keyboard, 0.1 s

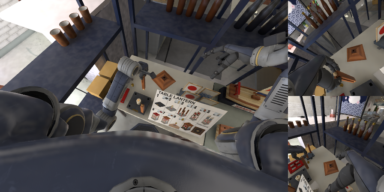R 293 346 295, -50 87 -2, -4 0 100, 96, tips 15 -12 123, 24 105 124, 6 106 125, -10 40 67, -22 39 60. L -6 525 362, 0 100 0, -40 0 -92, 16, tips 15 -29 124, 24 -60 125, 6 -60 125, -10 -42 58, -22 -41 52. Base. Head 8 67. Camera 806, 0 92 39, 100 0 0

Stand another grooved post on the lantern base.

L> d10 f8 s17 x14
